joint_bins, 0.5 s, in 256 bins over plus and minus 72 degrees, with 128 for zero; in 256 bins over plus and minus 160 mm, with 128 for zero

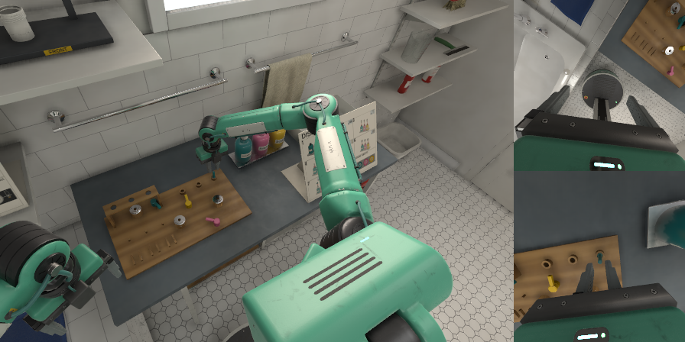R joints 101 57 -122 87 -83 68 -130, 620 -446 84, 0 0 -100, -41 -91 0, 22. L joints 111 38 -85 117 -67 99 -99, 453 122 372, 0 0 -100, 0 -100 0, 110. Torso joints 599. Base. Camera 149 98 957, 29 -56 -78, -84 -54 8

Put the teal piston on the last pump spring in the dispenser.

123 127 128 126 127 124 128 52 128 128 128 128 128 128 128 255 128 128 128 128
